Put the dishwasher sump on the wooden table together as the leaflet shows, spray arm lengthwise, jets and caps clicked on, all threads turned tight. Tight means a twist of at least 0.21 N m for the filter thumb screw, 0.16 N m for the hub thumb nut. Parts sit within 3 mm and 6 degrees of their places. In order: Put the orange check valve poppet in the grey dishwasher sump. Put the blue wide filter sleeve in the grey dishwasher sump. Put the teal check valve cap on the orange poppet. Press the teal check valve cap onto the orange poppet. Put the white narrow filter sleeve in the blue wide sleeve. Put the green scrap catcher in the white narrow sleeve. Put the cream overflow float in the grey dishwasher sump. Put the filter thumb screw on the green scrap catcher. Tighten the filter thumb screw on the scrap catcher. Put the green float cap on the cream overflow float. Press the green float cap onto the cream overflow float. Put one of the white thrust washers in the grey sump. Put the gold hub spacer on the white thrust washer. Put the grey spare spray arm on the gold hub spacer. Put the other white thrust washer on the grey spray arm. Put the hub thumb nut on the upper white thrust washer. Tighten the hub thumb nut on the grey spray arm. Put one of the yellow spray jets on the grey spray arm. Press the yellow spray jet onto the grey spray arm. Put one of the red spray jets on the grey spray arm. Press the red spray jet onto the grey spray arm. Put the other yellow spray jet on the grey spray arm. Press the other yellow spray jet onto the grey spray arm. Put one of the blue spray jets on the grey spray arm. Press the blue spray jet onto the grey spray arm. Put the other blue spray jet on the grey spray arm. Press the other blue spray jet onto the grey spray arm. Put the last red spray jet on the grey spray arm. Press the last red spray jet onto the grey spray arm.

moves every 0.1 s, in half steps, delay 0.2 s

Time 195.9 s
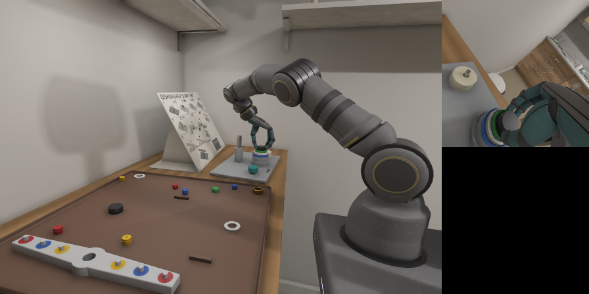C513 R537548468500600500600500494025t508519604i521556605m506558606e542494395

R494498494499496498500t501500500i500499500m500499500
R494498494500486500500t500499500i500501500m500501500
R495500496498472501500t500498500i499501500m500501500
R496500498500440500500t500498500i499501500m500501500
R496498498499412498500t500497500i499501500m500502500
R498498497499392498500t501492500i500509499m499509499
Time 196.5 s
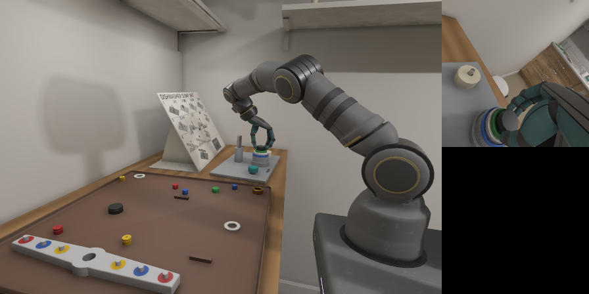C513 R537548467499600500599500511029t508518604i521559606m506560606e543490391

R498498497499386498500t503493500i499511499
R499500498500384500500t503496500m500505499
R497500499500386500500t503499500i500502500
R498500501500386500500i500499500
R498500501500388500500
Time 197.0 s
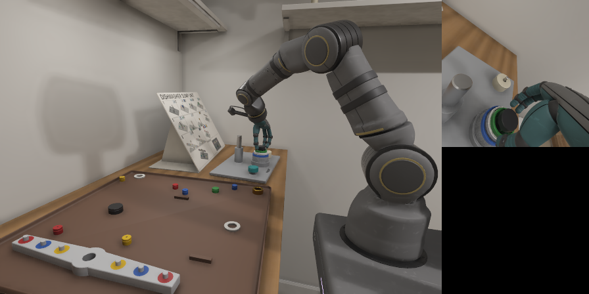C513 R537548467500600499554500584045t511511604i520569605m506568605e557475377

R498498501501394502500i500499500
R500498500501402502500
R501498502500410500500e552494512
R501498502500412500500
R500498504501416502500e542504530
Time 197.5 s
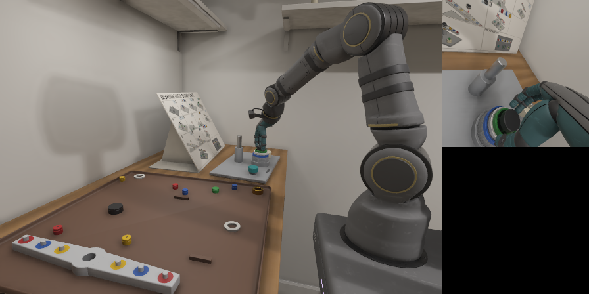C513 R537549466501600499475501597045t512511604i520568605m506568605e572470376

R498496504502440503500
R498496504499470503500
hold
hold
R498500501500500500500
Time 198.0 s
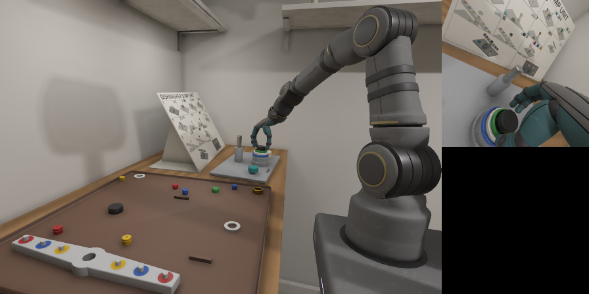C513 R537548467501600500439500579045t512511604i520568605m506568605e578471380

hold
Rt500502500i500498500m500498500
R500500500500494500500t500505500i500495500m500495500
R500500500500488500500
R501500502500484500500t500505500i500495500m500495500
R501500502500484500500i500495500m500495500
R498500501500488500500t500503500i500495500m500495500
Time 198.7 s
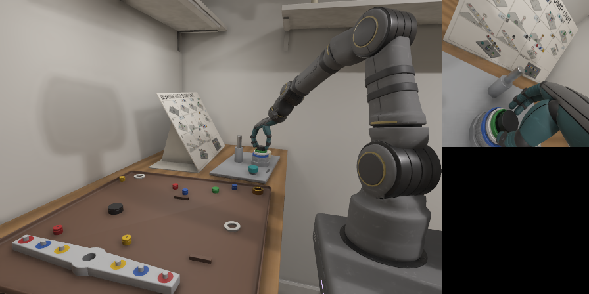C513 R537548467501600500434500575035t512515604i520563605m506563605e578471381

Rt500503500i500495500m500495500
Rt500504500i499500500m499500500
Rt501503500i500498500m500498500
Rt501514497i499493498m500492497
Rt503525492i499486496m500487495
Rt503529489i498485495m499485493
Rt503529489i498484495m499484494
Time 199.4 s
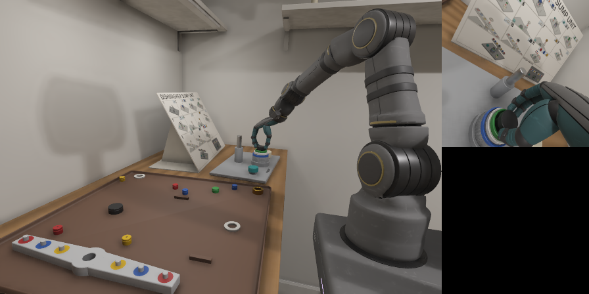C513 R537548467501600500430500572024t513520604i520557605m505558605e578471381

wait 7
R500500500500510500500
R500500500500522500500
R500500500500528500500
R500500500500530500500t503526490i498487496m499486494
R501500502500528500500t505529489i497486496m499484494
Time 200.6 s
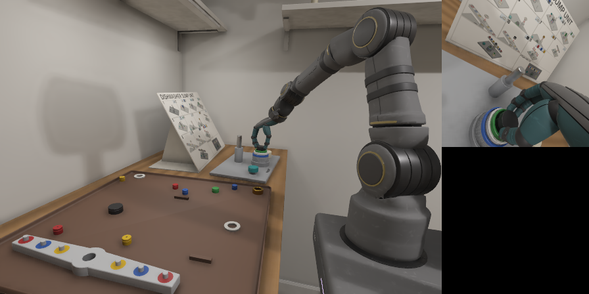C513 R537548467500600500438500579024t511521604i521556605m506558605e578471380

R501498502500528500500m499483493
R501500502500526500500t507529489
R501500502500526500500t508529489
R503500501500524500500
R503500501500524500500t511529489
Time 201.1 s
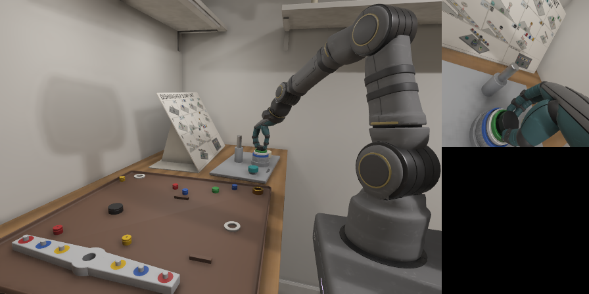C513 R536548467500600500456500590024t507521604i520556605m506558605e576470378

R503500501499522498500
R504500502499522498500t514529489
R504500502499522498500
R506500501500522500500
R506498501500520500500t516529488
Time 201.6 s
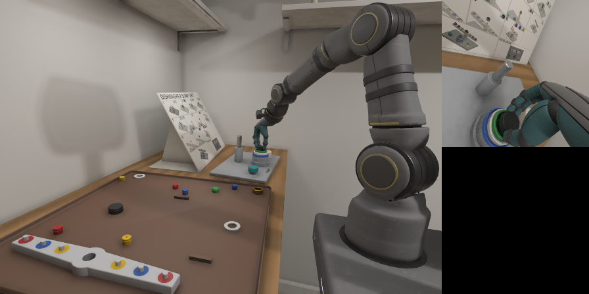C513 R536548467500600500471500596023t506521603i520555605m507559605e575470377

R506498501500518500500
R506498501499518498500
R506498501499518498500t517529488
R506498501499514498500
Rt518529488i497486495m497482492
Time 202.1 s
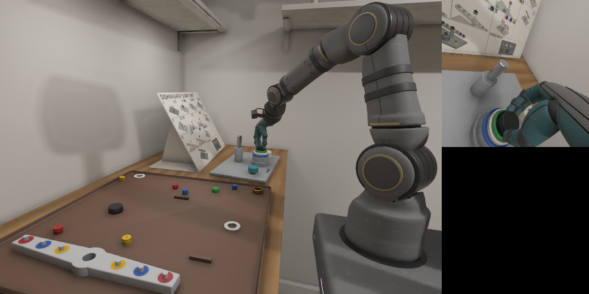C513 R536548467500600500483500599023t506521603i520555605m507559605e573470376

R504498500500506500500
Rt519530487
hold
hold
Rt512523493i498489496m500487495
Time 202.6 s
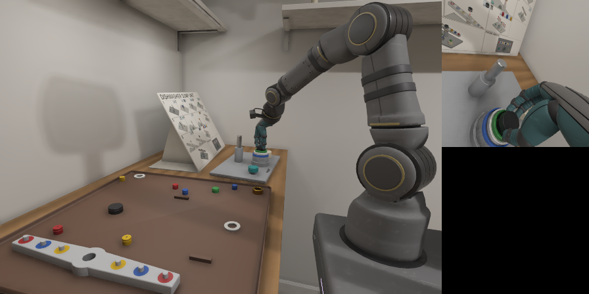C513 R536548467500600500486500599023t508521604i521555605m504558605e573470376

Rt505508499i499496499m500495499
Rt500499500i500501500m500501500
Rt500499500i499501500
R503500501t500498500i499502500m500501500
Rt500498500i499502500m500502500
Rt501494500i499505500m500505500
Rt503493500i499508499m500507499
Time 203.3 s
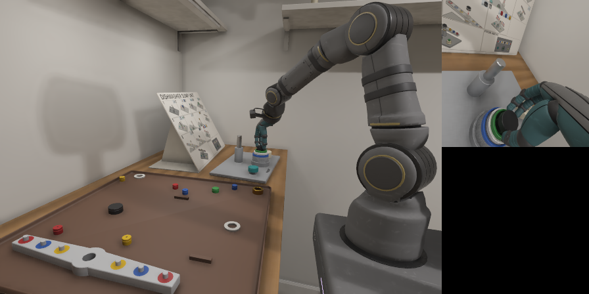C513 R537548467500600500487500599028t507519604i521559605m504561606e573470376

Rt504495501i499506500m501504500
Rt504498501i500503500m501501500
Rt503500500
hold
hold
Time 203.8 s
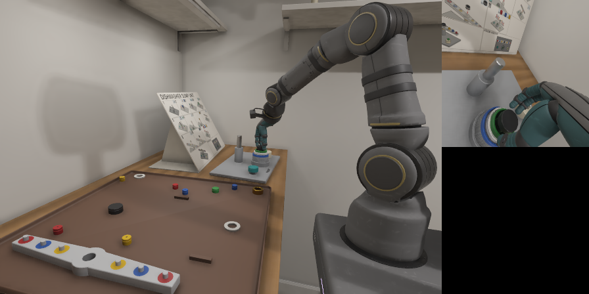C513 R537548467500600500488500599041t511512605i520566605m505566605e573470376

R498500501500490500500t501498500i500501500m500502500
R498500501500480500500
R500500500497460499500
R500500500497444499500i500501500
R501500502500434500500
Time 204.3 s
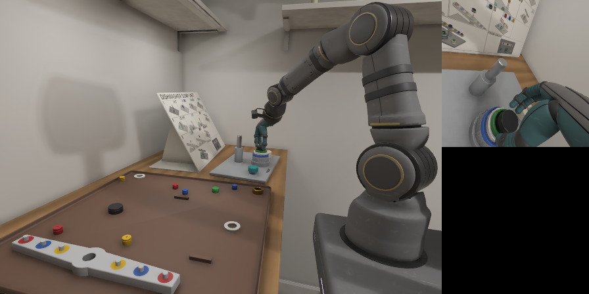C513 R537548467500600499476501597043t513511604i520567605m505568605e574470376

R499498503503434501500
R497498502503454501500
R497498502501476502500
hold
hold
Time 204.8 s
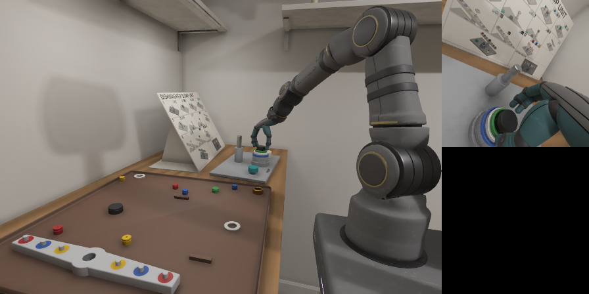C513 R537548467500600500440500580044t513511604i520567605m505568605e577471380

hold
hold
hold
R500502500
R502502499
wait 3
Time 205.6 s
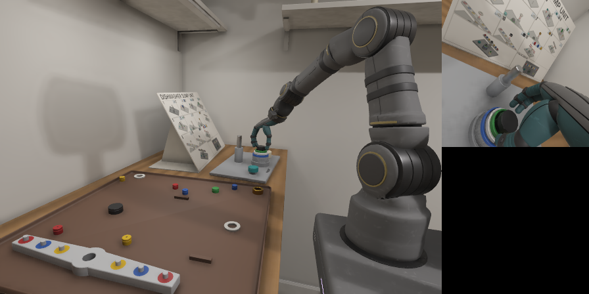C513 R537548467500600500439500579044t513511604i520567605m505568605e578471380

R498500501499504498500t500503500i500497500m500497500
R498500501500508500500t500505500i500495500m500495500
R498500501500510500500t500505500i500495500m500495500
R497500499500510500500t500504500i500495500m500495500
Rt500504500i500495500m500495500
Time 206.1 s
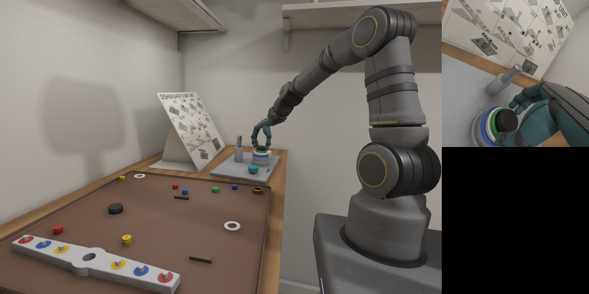C513 R537548467500600500442500582036t513515604i520563605m505564605e577471379

R500500500500504500500t500504500i500495500m500495500
R500500500t500504500i500495500m500495500
Rt499500500i500499500m500499500
Rt501511498i499495499m500494498
Rt502522493i498489497m500489495
Rt503530489i498485495m500485493
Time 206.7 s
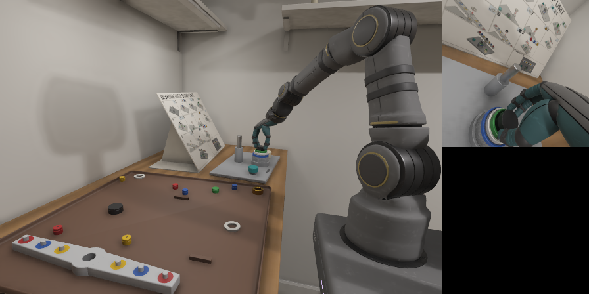C513 R537549467500600500445500583025t513521604i520557605m505558605e577470379

Rt503528489
Rt503529489i498484495m499484494
hold
Rt503526491i497486496m499486495
Rt503520494i498489497m500488496
Rt503522493
Rt503525491i498487496m500486495
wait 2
R500498500500508500500t503522493i498488497m499488495
R500498500500518500500t503521494i498489497
R500498500500524500500t503522493i498488497
R500500500500524500500t503525491i498487496m499486494
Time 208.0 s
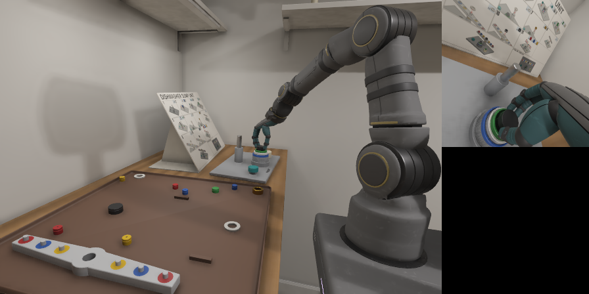C513 R537549467500600500449500586025t513520604i520557605m505558605e577470378

R500500500500524500500t504528489i498485495m499484493
R501500502500524500500t506529489m499483493
R501498502499522498500
R501498502499520498500
R501498502500520500500
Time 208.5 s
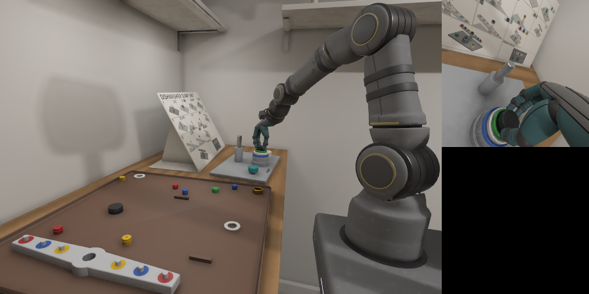C513 R537549467500600500465500594024t509521604i522556605m505558605e575470377

R503498501500518500500t510529488
R503498501500518500500
R503498501500518500500
R501498502500518500500
R503498501500518500500t513529489i496486495
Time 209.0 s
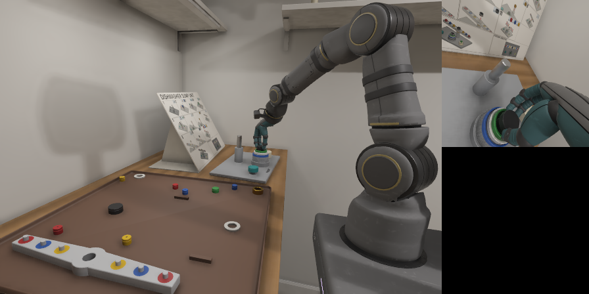C513 R536549467500600500478500598023t508521604i522556605m505558605e574470376

R503498501500516500500
R503498501500516500500
R503498501499516498500t515529488
R503498501499516498500
Rt517530488
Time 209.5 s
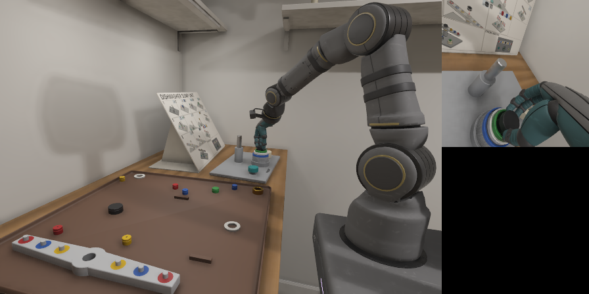C513 R536549467500600500489500599023t506521603i521555605m505558605e573470376

hold
Rt519530487i496486495
R506498501500504500500
hold
Rt520530487
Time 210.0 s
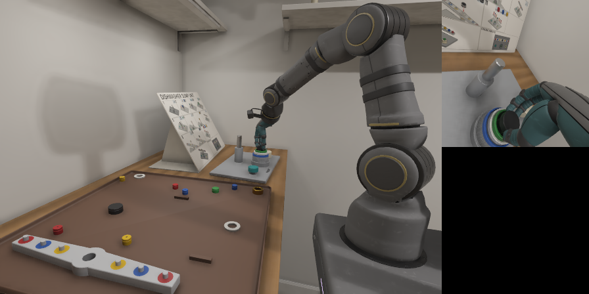C513 R536549467500600500492500600023t506521604i521555605m505558606e572470376

Rt512524493i498489497m499486495
Rt506508499i499496499m500495499
Rt499500500i500501500m500501500
Rt500499500m500501500
Rt500499500i499502500m500502500
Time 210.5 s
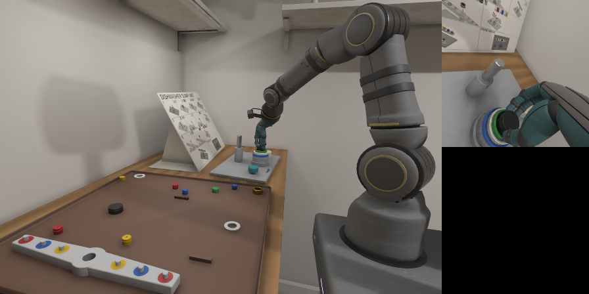C513 R537548467500600500493500600025t506520604i522556605m505559606e572470376

Rt500498500i499502500m500502500
R500500500t501494500i499505500m500505500
Rt504493500i499508500m500506500
Rt505495500i499506500m500504499
Rt505498500m500501499
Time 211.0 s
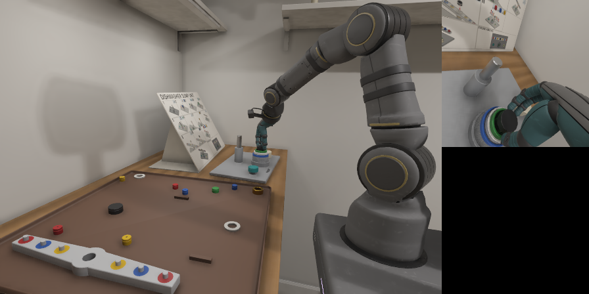C513 R537548467500600500494500600037t507514604i520563605m505565606e572470376

hold
hold
R498498501t501498500i500503500m500503500
R497492499t501492500i500508500m500509500
R497478499m500508500
R492462495
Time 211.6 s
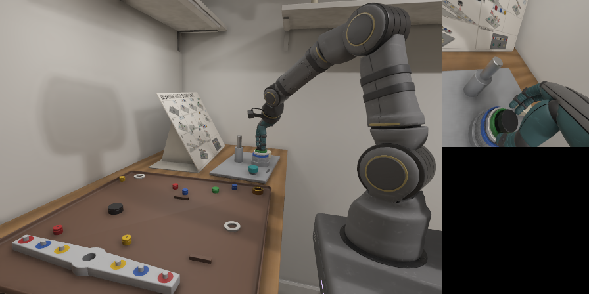C513 R537548467500600500494500600044t512511604i520568605m505567605e572470376

R471456483500496500500
R444460467500490500500
R419476449500486500500
R408492435500484500500
R405506423500484500500
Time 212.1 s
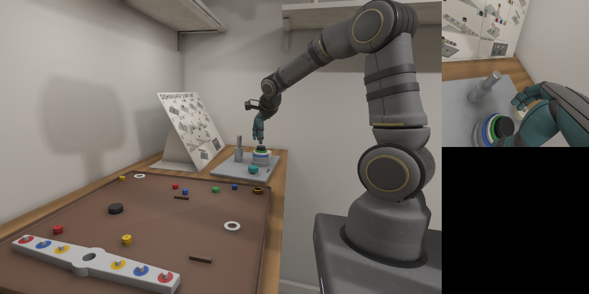C513 R530540463500600500490500600057t513505604i520574605m505574605e573469372

R412514416500484500500
R419518409500484500500
R428522404498484501500
R436526398498484501500
R446528395498484501500
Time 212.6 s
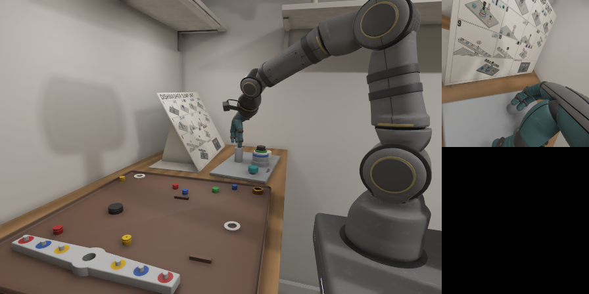C513 R510542444500600501477500597057t513505604i520574605m505574605e573469368

R454532389500484500500
R464536390499482498500
R473540397500484500500
R483542409498486501500
R490542435498490501500
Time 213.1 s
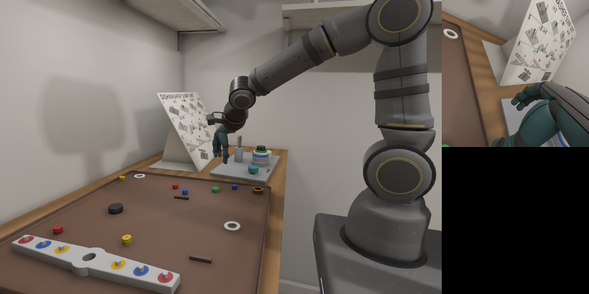C513 R500550419500600500465500594057t513505604i520574605m505574605e575468364

R496540463
R498528485499496498500
hold
hold
hold
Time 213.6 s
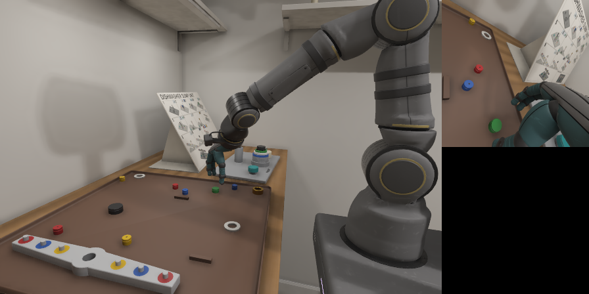C513 R498558408500600500459500591057t513505604i520574605m505574605e573468364

hold
hold
R499500503
R498498504
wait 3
R500514500t500507500i500495500m500495500
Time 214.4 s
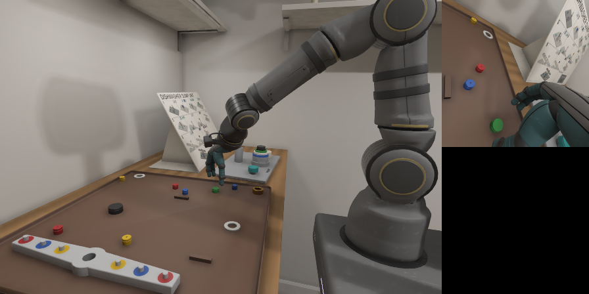C513 R498558408500600500459500591057t513505604i520574605m505574605e573468364

R500526500
R498534501i500495500m500495500
R498532501t500505500i500495500m500495500
R498524501t500504500i500495500m500495500
R500516500t500504500i500495500m500495500
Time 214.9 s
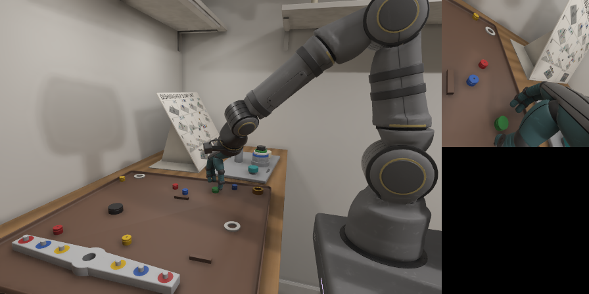C513 R497563408500600500459500591044t513512604i520568605m505568605e570469365

R500508500t500504500i500495500m500495500
Rt500504500i500495500m500495500
Ri500495500m500495500
Rt499503500i500495500m500495500
Rt499503500i500495500m500495500
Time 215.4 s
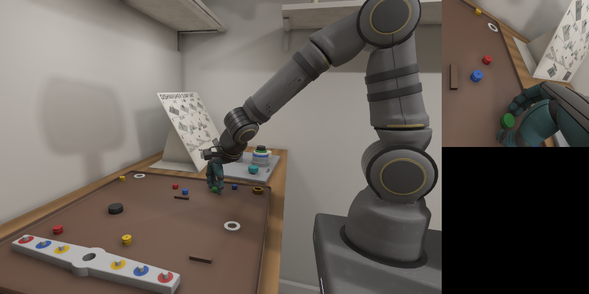C513 R498565408500600500459500591030t513517604i520560605m505560605e569469365

Rt500503500i500495500m500495500
Rt500504500i500495500m500495500
Rt500504500i500495500m500495500
Rt500504500i500495500m500495500
Rt500504500i500494500m500495500
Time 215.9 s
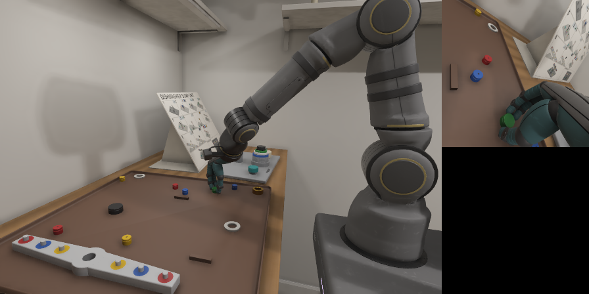C513 R498565408500600500459500591018t513522604i520552606m505552605e569469365

Rt500499500i500499500m500495500
Rt500504499i500498499m500499499
Rt501509498i499497498m500498498
Rt501511497i499496498
Rt501510498i499495499m500497499
